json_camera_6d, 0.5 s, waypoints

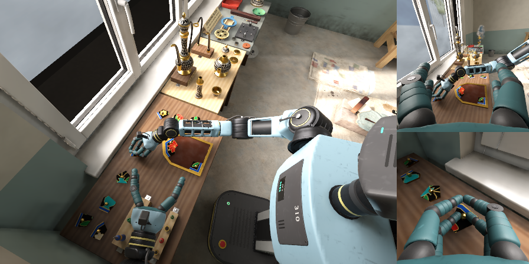R -295 85 866, -82 46 34, -29 -84 46, 0, tips 19 -6 130, 19 7 130, -19 13 131, -19 -11 131. L -112 134 527, 13 -82 56, 98 19 5, 112, tips 19 66 131, 19 -66 131, -19 -66 131, -19 66 131. Base. Camera 869, 6 -49 -87
{"right": {"position": [-0.295, 0.085, 0.866], "rotation": [-0.497, -0.279, -0.822, -0.286, -0.841, 0.458], "gripper": 0.000, "thumb": [0.019, -0.006, 0.130], "index": [0.019, 0.007, 0.130], "middle": [-0.019, 0.013, 0.131], "ring": [-0.019, -0.011, 0.131]}, "left": {"position": [-0.112, 0.134, 0.527], "rotation": [0.144, -0.540, -0.829, 0.981, 0.186, 0.049], "gripper": 0.112, "thumb": [0.019, 0.066, 0.131], "index": [0.019, -0.066, 0.131], "middle": [-0.019, -0.066, 0.131], "ring": [-0.019, 0.066, 0.131]}, "base": [0.000, 0.000, 0.000]}

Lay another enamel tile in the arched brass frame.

{"right": {"position": [-0.177, 0.031, 0.876], "rotation": [-0.501, -0.553, -0.666, 0.265, -0.830, 0.490], "gripper": 0.000, "thumb": [0.019, -0.005, 0.129], "index": [0.019, 0.004, 0.129], "middle": [-0.019, 0.007, 0.129], "ring": [-0.019, -0.006, 0.129]}, "left": {"position": [-0.112, 0.134, 0.527], "rotation": [0.145, -0.540, -0.829, 0.981, 0.187, 0.050], "gripper": 0.112, "thumb": [0.019, 0.066, 0.131], "index": [0.019, -0.066, 0.131], "middle": [-0.019, -0.066, 0.131], "ring": [-0.019, 0.066, 0.131]}, "base": [0.000, 0.000, 0.000]}
